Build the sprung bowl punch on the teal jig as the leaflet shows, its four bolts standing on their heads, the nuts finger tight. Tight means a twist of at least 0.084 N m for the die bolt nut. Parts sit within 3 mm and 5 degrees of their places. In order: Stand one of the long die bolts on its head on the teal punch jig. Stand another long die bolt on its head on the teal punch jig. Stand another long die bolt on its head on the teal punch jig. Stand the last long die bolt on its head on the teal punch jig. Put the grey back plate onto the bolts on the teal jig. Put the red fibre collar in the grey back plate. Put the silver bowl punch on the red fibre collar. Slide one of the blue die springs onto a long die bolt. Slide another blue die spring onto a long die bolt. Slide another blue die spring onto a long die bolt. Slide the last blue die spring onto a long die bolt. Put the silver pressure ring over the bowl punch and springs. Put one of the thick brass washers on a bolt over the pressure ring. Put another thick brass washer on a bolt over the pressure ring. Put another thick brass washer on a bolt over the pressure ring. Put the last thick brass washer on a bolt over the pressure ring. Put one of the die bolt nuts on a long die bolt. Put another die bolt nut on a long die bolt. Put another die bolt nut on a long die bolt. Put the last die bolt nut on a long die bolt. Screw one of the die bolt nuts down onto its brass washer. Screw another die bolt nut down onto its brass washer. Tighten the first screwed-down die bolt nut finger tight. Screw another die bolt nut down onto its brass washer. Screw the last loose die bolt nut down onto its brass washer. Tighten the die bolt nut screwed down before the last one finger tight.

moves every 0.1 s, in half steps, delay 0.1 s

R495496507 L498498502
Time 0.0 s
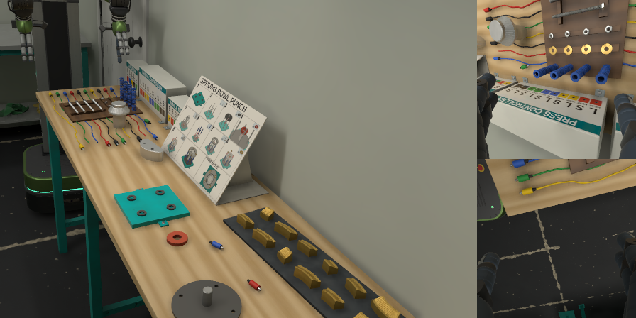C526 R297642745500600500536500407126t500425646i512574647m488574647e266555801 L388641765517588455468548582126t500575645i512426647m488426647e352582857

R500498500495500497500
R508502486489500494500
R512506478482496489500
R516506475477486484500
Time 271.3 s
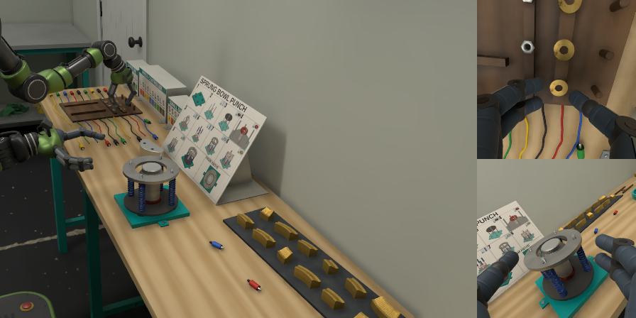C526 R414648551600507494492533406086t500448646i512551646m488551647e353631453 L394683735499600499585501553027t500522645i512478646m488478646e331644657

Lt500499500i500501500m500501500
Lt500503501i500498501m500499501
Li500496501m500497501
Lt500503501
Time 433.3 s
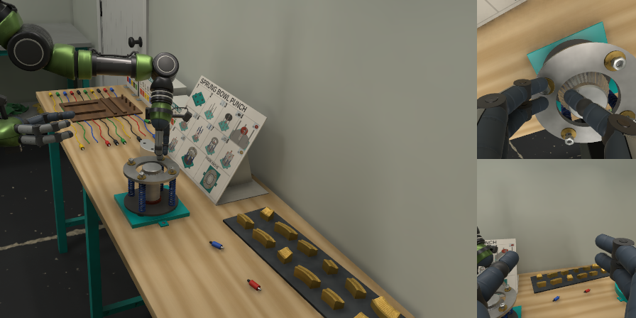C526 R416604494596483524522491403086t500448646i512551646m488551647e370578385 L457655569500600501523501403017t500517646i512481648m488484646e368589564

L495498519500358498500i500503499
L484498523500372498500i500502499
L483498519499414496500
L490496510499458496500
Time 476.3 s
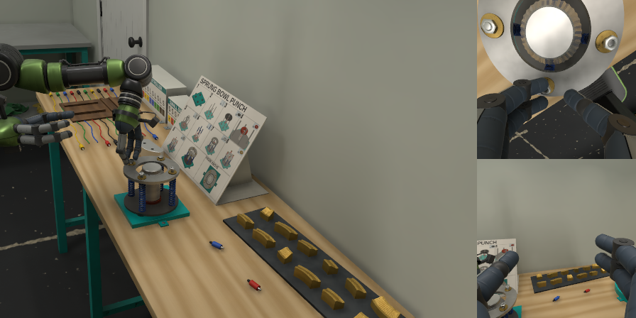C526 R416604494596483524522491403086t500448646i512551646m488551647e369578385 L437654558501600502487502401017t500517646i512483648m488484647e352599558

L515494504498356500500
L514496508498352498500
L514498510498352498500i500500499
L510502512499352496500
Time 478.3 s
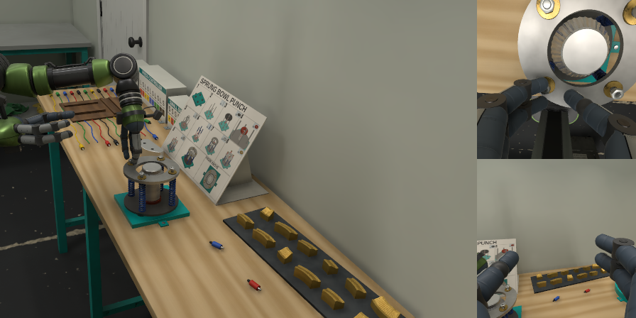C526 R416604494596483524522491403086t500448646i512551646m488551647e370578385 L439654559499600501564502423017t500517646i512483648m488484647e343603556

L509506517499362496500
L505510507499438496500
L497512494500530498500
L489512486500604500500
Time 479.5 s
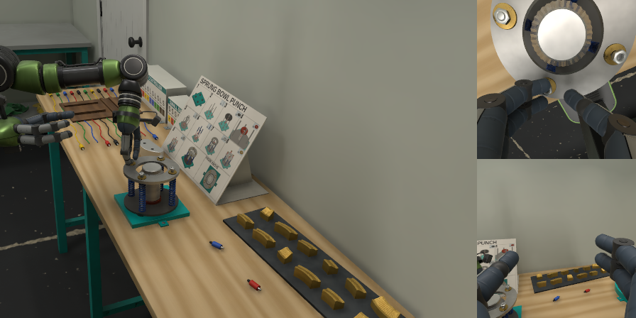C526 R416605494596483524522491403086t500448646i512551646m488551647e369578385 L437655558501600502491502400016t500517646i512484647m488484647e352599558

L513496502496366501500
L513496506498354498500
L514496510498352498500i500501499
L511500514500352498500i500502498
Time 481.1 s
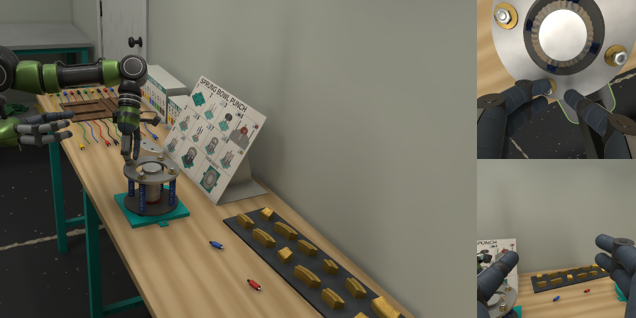C526 R416605494596483524522491403086t500448646i512551646m488551647e369578385 L437655559501600502491502400016t500517646i512484647m488484647e352599558

L513494502496368501500
L513496506498356498500i500498500
L514496510498352498500i500502498
L512500512500352498500i500503498
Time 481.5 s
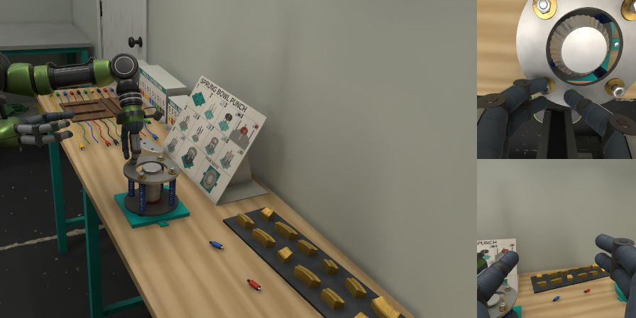C526 R416604494596483524522491403086t500448646i512551646m488551647e370578385 L439654559499600501560502420018t500517646i512481648m488484647e343603556

L509506515499356496500
L505510507499420496500
L499512496499512496500
L492510489500592498500
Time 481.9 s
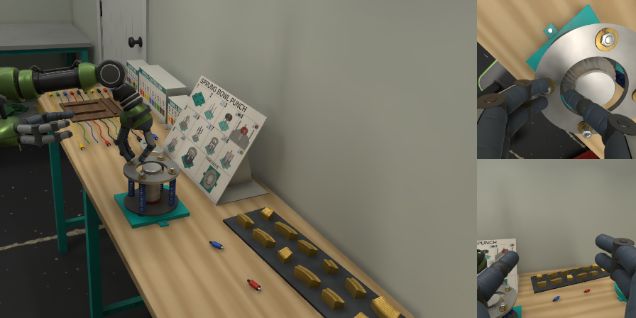C526 R416604494596483524522491403086t500448646i512551646m488551647e369578385 L441655561499600500597501476017t500517646i512483647m488483647e339605554

L487508486500632500500
L483506487500646500500m500499500
L482504489498652498500i500502500
L480500491496652499500
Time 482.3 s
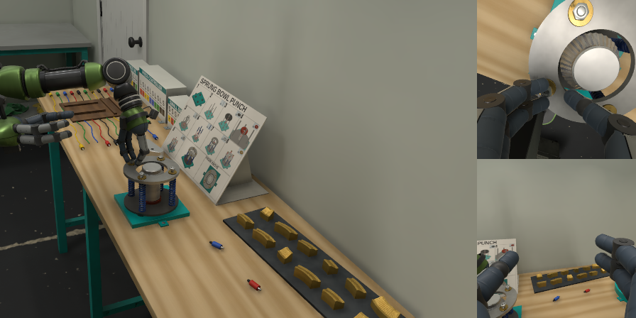C526 R416604494596483524522491403086t500448646i512551646m488551647e369578385 L439656559499600502557502418016t500517646i512483647m488485646e346602557

L479494494496650501500m500498501
L485488494496590501500
L497484494496498501500i500503499
L508486499498414500500
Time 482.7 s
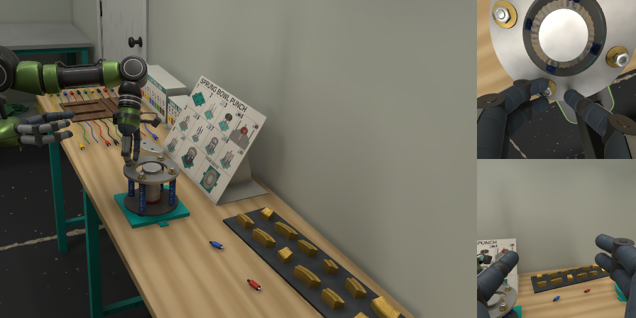C526 R416605494596483524522491403086t500448646i512551646m488551647e369578385 L437655558501600501490501401016t500517646i512483647m488484647e353599558

L513490504498368500500i500501500
L514494508498356500500i500499500
L514498510498352498500
L512502512500352498500m500501500
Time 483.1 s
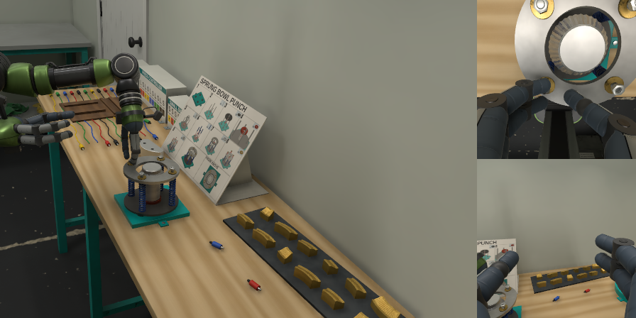C526 R416604494596483524522491403086t500448646i512551646m488551647e370578385 L439654559499600501558501419016t500517646i512485647m488483647e344603556

L511506516502352498500
L506506513502382498500
L504502510501430496500
hold
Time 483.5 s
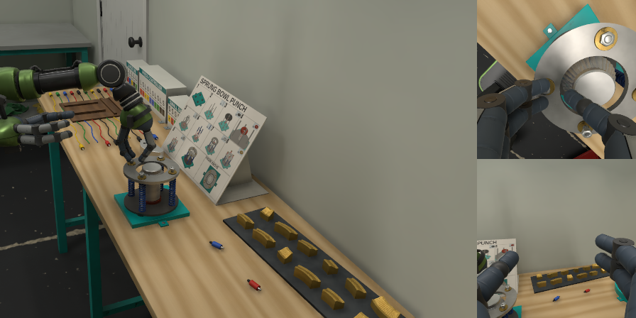C526 R416604494596483524522491403086t500448646i512551646m488551647e369578385 L441655561499600500599501484016t500517646i512485646m488484647e338605553

L498502502i500499501
hold
L498502500500500500500
hold
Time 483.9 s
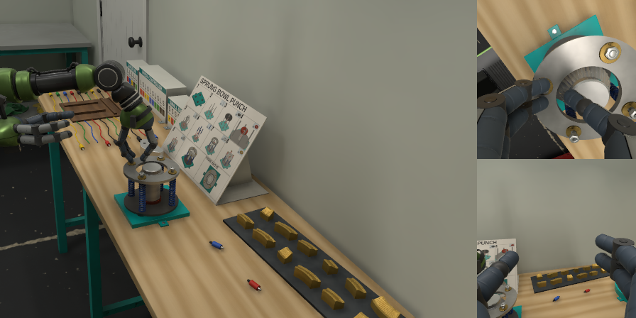C526 R416604494596483524522491403086t500448646i512551646m488551647e369578385 L441655562500600500600500491016t500517646i512484646m488484647e338605553

hold
L493508495500546502500
L490512488500594502500i500499501
L487512484500632500500
L485512484498646500500
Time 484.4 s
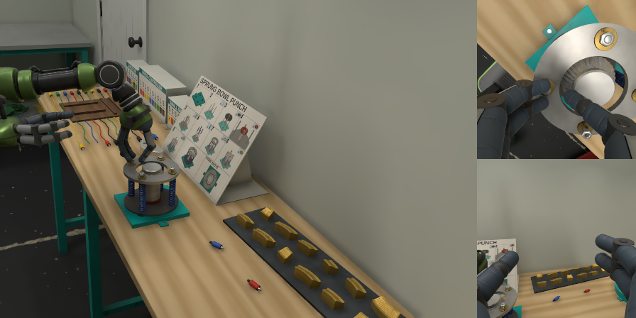C526 R416604494596483524522491403086t500448646i512551646m488551647e369578385 L440655560499600502588502453015t500517646i512486645m488484647e340604554

L483510487496650501500
L482510489496652501500i500496503
L479504494496652501500
L477500496496642501500i500495504
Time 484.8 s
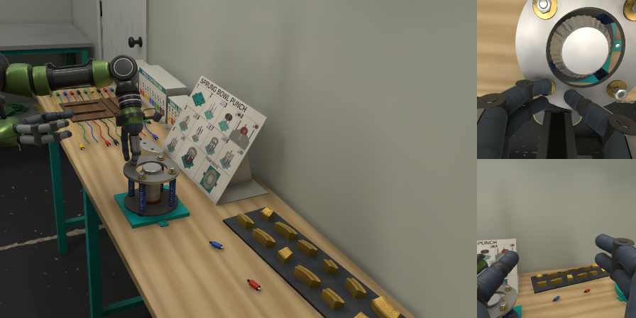C526 R416604494596483524522491403086t500448646i512551646m488551647e369578385 L438655559501600503521502402015t500517646i512486645m488484647e349601558

L487496496494564503500
L500492498496470503500i500495503
L510494500496394501500i500496502
L513496504498364500500
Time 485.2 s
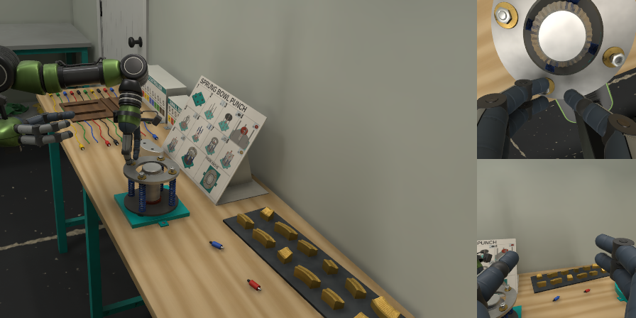C526 R416605494596483524522491403086t500448646i512551646m488551647e369578385 L438654558500600502515502401017t500517646i512482648m488484647e350600558

L514496508498354498500i500499500
L512496510498352498500i500502498
L510502512499352496500i500503498
L509508515499362496500
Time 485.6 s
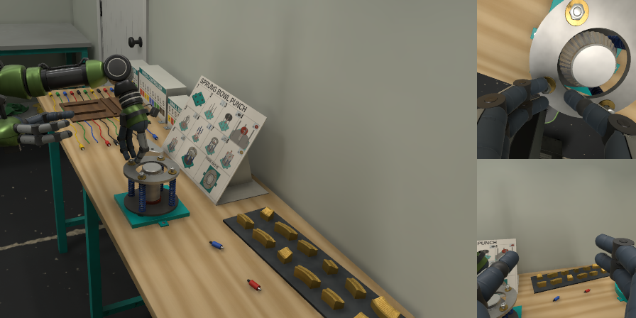C526 R416604494596483524522491403086t500448646i512551646m488551647e369578385 L440654560498600500585502448016t500517646i512483647m488484647e341604555

L505512505499438496500
L497512494500530498500
L490514488500604500500
L485512486500638500500
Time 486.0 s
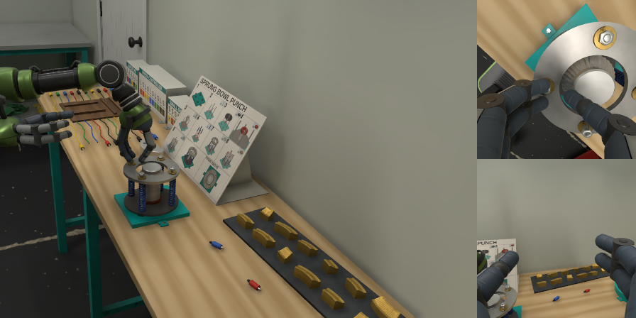C526 R416604494596483524522491403086t500448646i512551646m488551647e369578385 L440655560499600501589501454015t500517646i512485645m488484647e340604555

L483512487498648500500
L482510487498652500500
L480506491496652501500i500497503
L477500494494646501500
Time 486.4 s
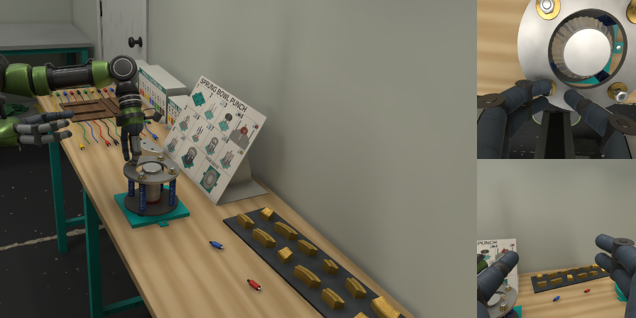C526 R416604494596483524522491403086t500448646i512551646m488551647e369578385 L438655559500600503524503403015t500517646i512486645m488484647e349601557

L485494494494574501500
L499492496496480501500i500497503
L510492498496400501500
L513494502498364500500
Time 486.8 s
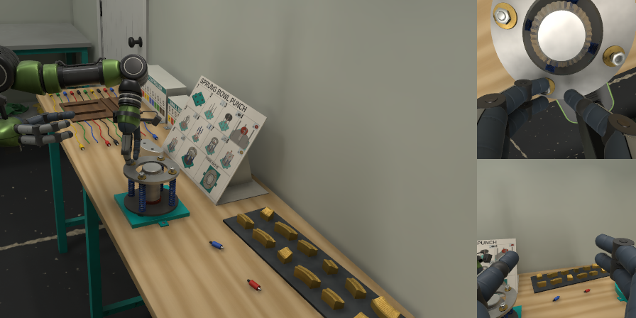C526 R416605494596483524522491403086t500448646i512551646m488551647e369578385 L438655558500600502513502401016t500517646i512483648m488484647e350600558

L511496506498354498500
L512498510498352498500i500501499
L513502514498352498500
L511506516500358498500
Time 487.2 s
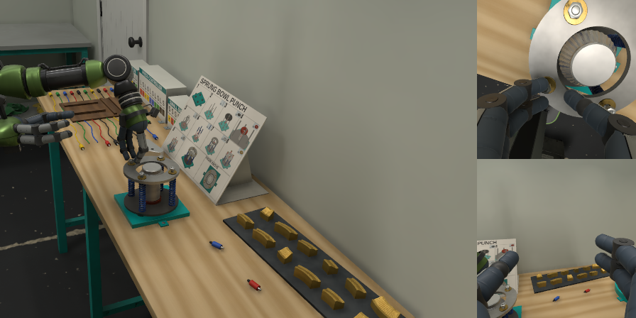C526 R416604494596483524522491403086t500448646i512551646m488551647e369578385 L440654560498600501584502446016t500517646i512483648m488484647e341604555

L505510507499430496500i500501499
L497512496499522496500
L490510488500598498500m500501499
L487508484500634500500
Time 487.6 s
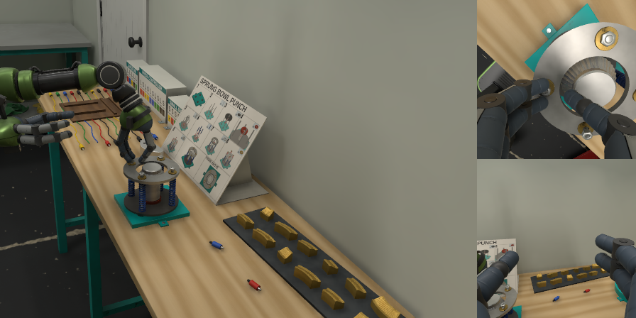C526 R416604494596483524522491403086t500448646i512551646m488551647e369578385 L440656560499600501590501456016t500517646i512483647m488485646e340604555

L483506487500648498500
L483502487498652498500m500499500
L480498491496652501500i500502500
L479492494496648501500m500498501
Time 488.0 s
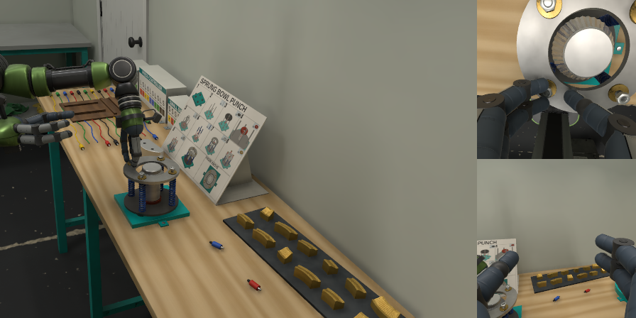C526 R416604494596483524522491403086t500448646i512551646m488551647e369578385 L438656559500600502525502403016t500517646i512483647m488485646e348601557

L485488496496582501500
L497486496496488501500
L508488499498406502500i500503499
L514492502498366500500i500501500
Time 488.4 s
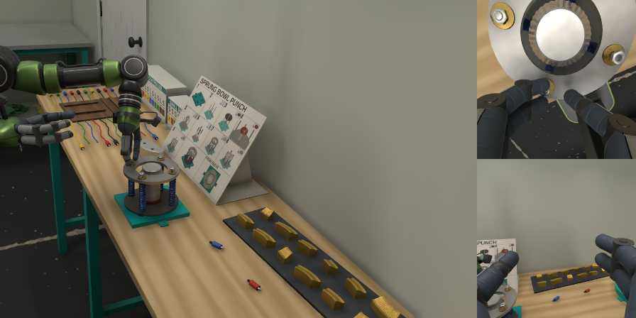C526 R416605494596483524522491403086t500448646i512551646m488551647e370578385 L437655558500600501511501401016t500517646i512485647m488484647e350600558

L515494507498354500500i500499500
L514496512500352498500i500499500
L513500514500352498500
L509506517502356498500
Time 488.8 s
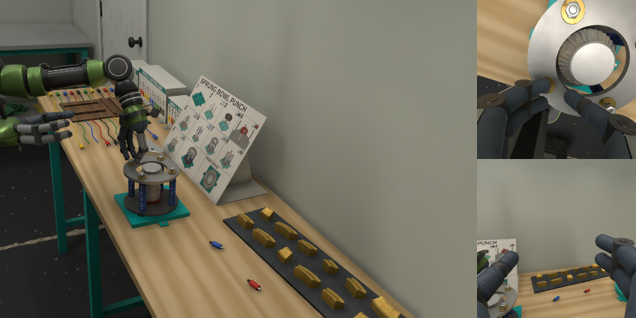C526 R416604494596483524522491403086t500448646i512551646m488551647e369578385 L440654560498600500583502444016t500517646i512484646m488484647e341604555

L503510508501420496500
L498512498501512496500
L490512488500592498500
L487512486500632500500
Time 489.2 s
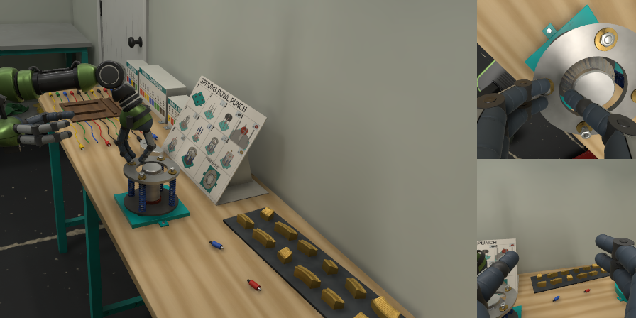C526 R416604494596483524522491403086t500448646i512551646m488551647e369578385 L440655560499600501591501458016t500517646i512485645m488484647e340604554

L483510487498648500500i500498502
L482510487498652500500
L480506491496652501500i500497503
L477500494496650501500
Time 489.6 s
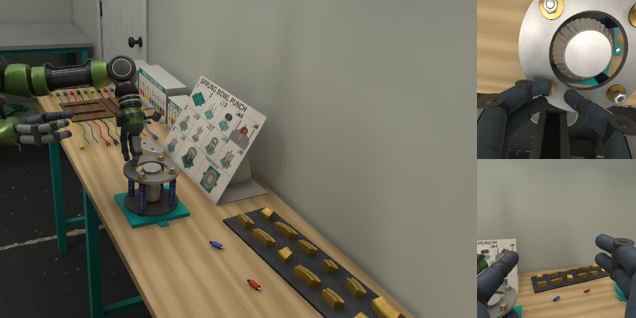C526 R416604494596483524522491403086t500448646i512551646m488551647e369578385 L438656559500600503528502404015t500517646i512486645m488484647e348601557

L483496497496592503500i500496504
L495492497496498503500
L508494499496414501500
L513496502498370500500
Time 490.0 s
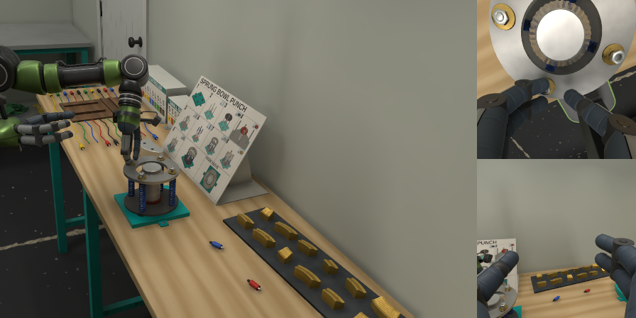C526 R416605494596483524522491403086t500448646i512551646m488551647e369578385 L438655558500600502510502400016t500517646i512483648m488484647e351600558

L504496511498356498500
L492496524498352498500i500499500
L486496525497382496500i500501499
L489496516499430496500
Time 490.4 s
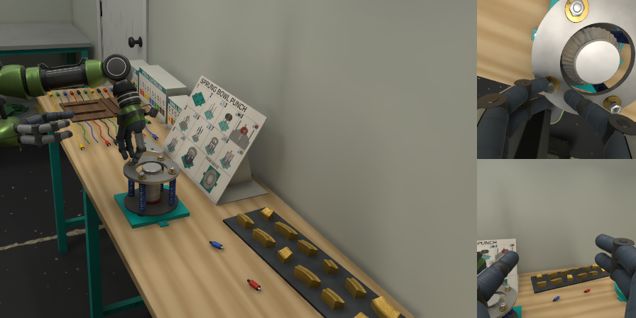C526 R416604494596483524522491403086t500448646i512551646m488551647e370578385 L438654561499600500580501440017t500517646i512483648m488484647e339604555

L493498507500472498500i500501499
hold
Li500500499
hold
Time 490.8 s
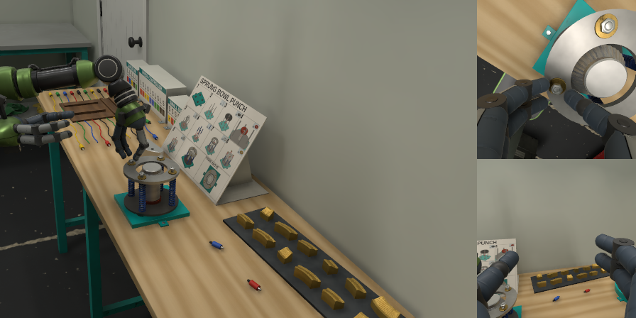C526 R416604494596483524522491403086t500448646i512551646m488551647e369578385 L437654562500600500587500450016t500517646i512484647m488484647e337605555

hold
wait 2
L496500499
hold
hold
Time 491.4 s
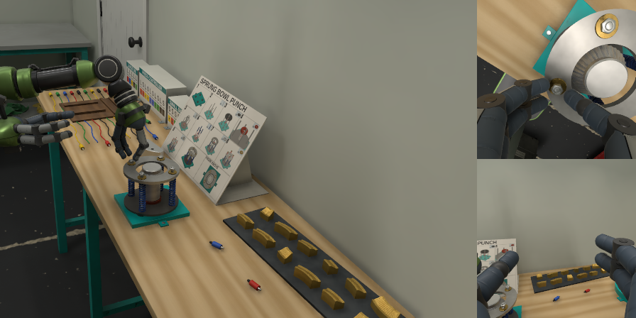C526 R416604494596483524522491403086t500448646i512551646m488551647e369578385 L437654562500600500586500450016t500517646i512484646m488484647e337605555

hold
L512504498500454500500
L526508496500418500500
L525512490500454500500
L511512484500534498500
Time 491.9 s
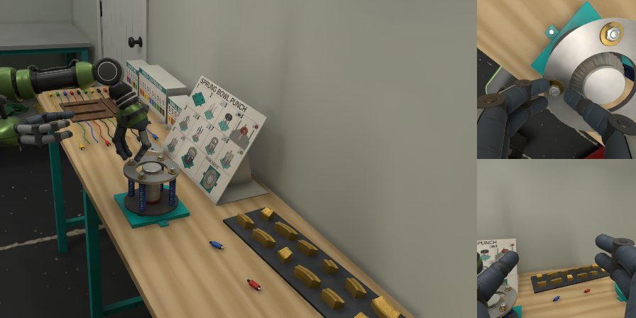C526 R416604494596483524522491403086t500448646i512551646m488551647e369578385 L439656562499600500597501475016t500517646i512484646m488484647e338605554

L497508482500604498500
L487506484500638498500i500501500m500501500
L483506485498648498500i500502500
L482504487498652498500i500503500m500499500
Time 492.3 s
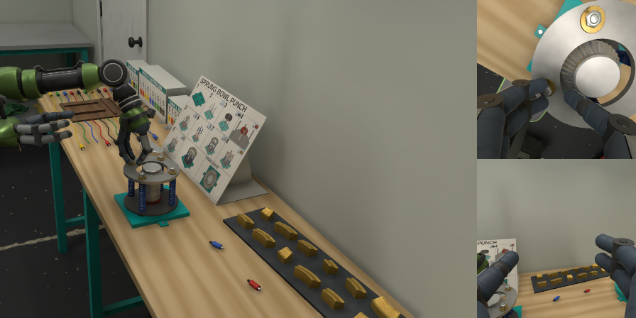C526 R416604494596483524522491403086t500448646i512551646m488551647e369578385 L439656559499600502570502429016t500517646i512482647m488485646e344603556

L478500492496650501500
L479494494496644501500i500504500
L487490496496572501500i500505500m500498501
L499486496496478501500m500498501
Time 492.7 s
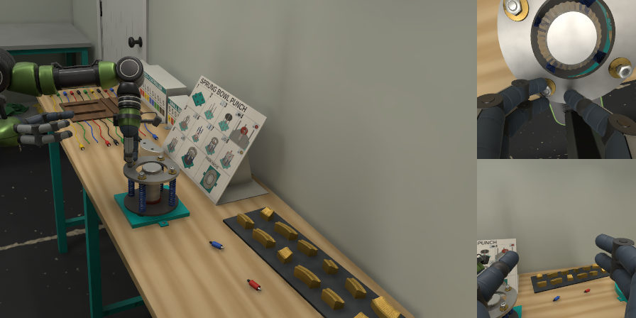C526 R416605494596483524522491403086t500448646i512551646m488551647e369578385 L437656558501600502494502400017t500517646i512481647m488485646e353599558

L508488499498400500500i500505499
L513490502498364500500i500505498
L513494506500354500500
L514498510500352498500i500502499m500501500
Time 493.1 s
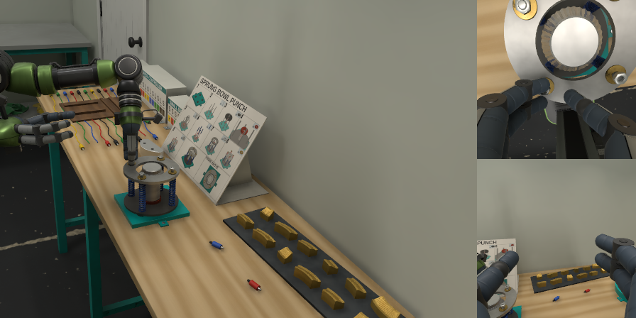C526 R416604494596483524522491403086t500448646i512551646m488551647e370578385 L438655558499600501543501410015t500517646i512486646m488483647e345602556

L513502516500352498500i500498501
L511506518499358496500
L506510509499428496500
L497512496501520496500
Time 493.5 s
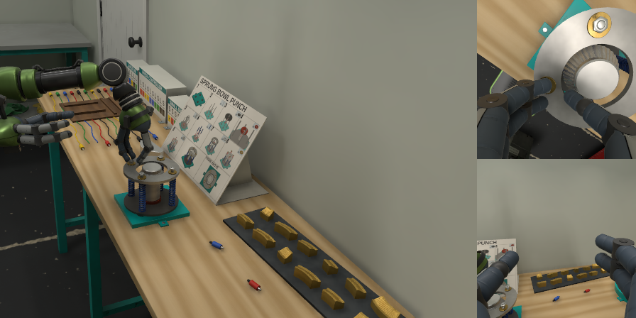C526 R416604494596483524522491403086t500448646i512551646m488551647e369578385 L441655561498600500596502473015t500517646i512486646m488484647e339605554

L490514490502598498500i500497501
L485514486500634500500
L483512487498648500500i500495502
L482510489498652500500i500494503
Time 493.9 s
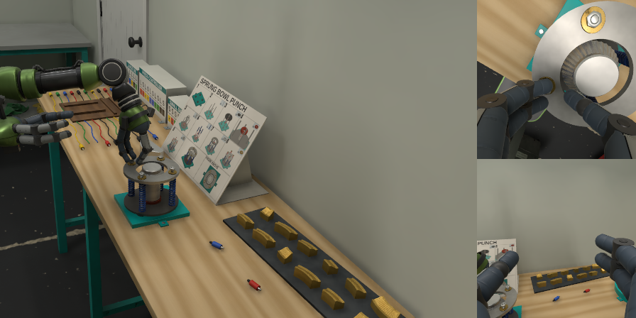C526 R415604494596483524522491403086t500448646i512551646m488551647e369578385 L439656559499600502572502431014t500517646i512487644m488484647e343603556

L480506491496652501500
L477502496496648501500i500494504
L485496496494582501500i500494504
L498494498496488501500i500494504
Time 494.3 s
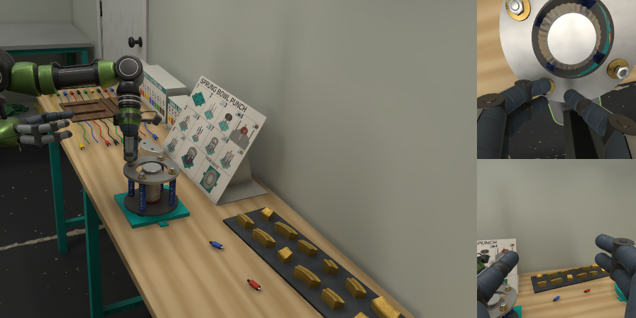C526 R416604494596483524522491403086t500448646i512551646m488551647e369578385 L437655558501600502495502400016t500517646i512484646m488484647e353599558

L510494500496406501500
L515496504498366500500
L514498508498356500500i500497501
L514498512500352498500
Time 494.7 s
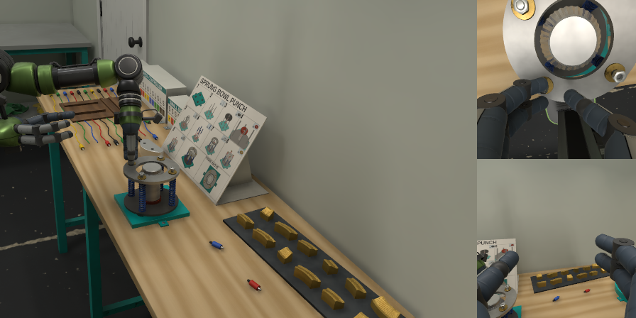C526 R416604494596483524522491403086t500448646i512551646m488551647e370578385 L438655558499600501542502409017t500517646i512481648m488484647e346602557

L511502514500352498500i500499500
L509506517499354496500i500500499
L504510510499420496500
L498514498499512496500i500500499
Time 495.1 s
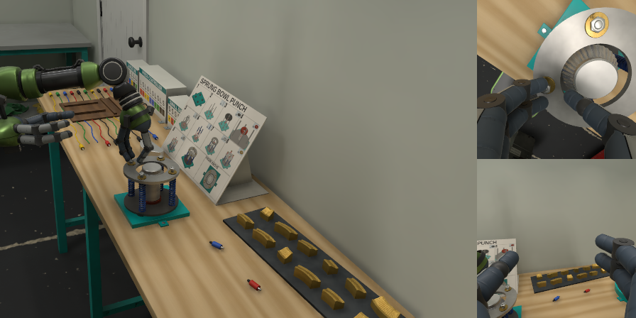C526 R416604494596483524522491403086t500448646i512551646m488551647e369578385 L441655561498600500596502472017t500517646i512483647m488484647e339605554

L492516487502592498500i500500501
L487514484500632500500
L483512485498646500500
L482512487496652501500
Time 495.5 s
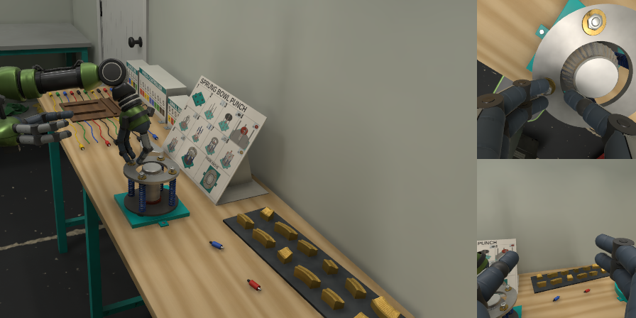C526 R415604494596483524522491403086t500448646i512551646m488551647e369578385 L439655559499600502574502432016t500517646i512484645m488484647e343603556

L478508492496652501500
L477504494496652501500i500498503
L483498495496590501500
L495494497496498501500
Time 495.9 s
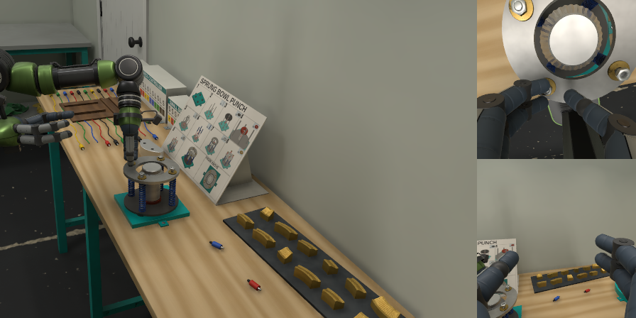C526 R416604494596483524522491403086t500448646i512551646m488551647e369578385 L437655558501600502496503400016t500517646i512484646m488484647e353599558

L508496499496412501500i500500502
L513496502496370501500
L513498506498356498500
L514498510498352498500
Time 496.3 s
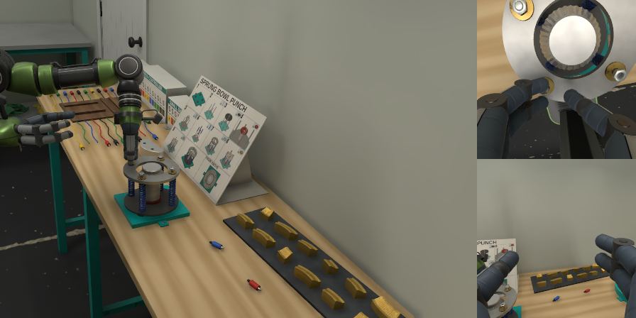C526 R416604494596483524522491403086t500448646i512551646m488551647e370578385 L438655558499600501539502408016t500517646i512483648m488484647e346602557

L513502514500352498500i500500499
L511506518500352498500
L506510511499410496500
L500514500499502496500
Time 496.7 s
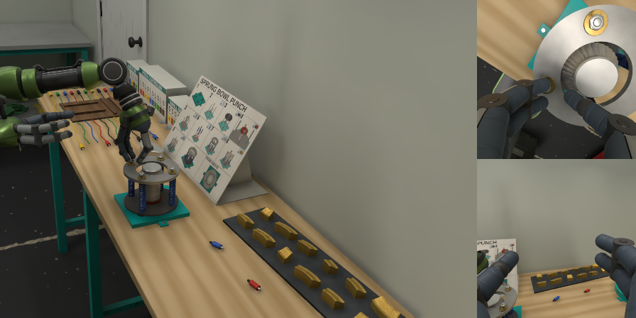C526 R416604494596483524522491403086t500448646i512551646m488551647e369578385 L440655561498600500595502470015t500517646i512485647m488484647e339604554

L490514490502586498500
L485514486500630500500
L483512487500646498500i500497502
L484512489498650498500i500495503
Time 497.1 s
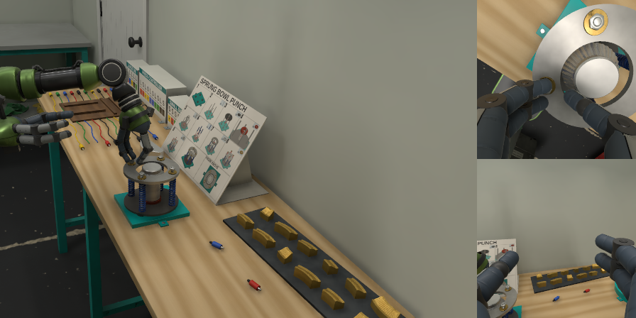C526 R415604494596483524522491403086t500448646i512551646m488551647e369578385 L439656559499600502575502434015t500517646i512487645m488484647e343603556

L480508491496652501500
L477504494496652503500i500495503
L483498497494600503500i500494503
L495494497496508501500
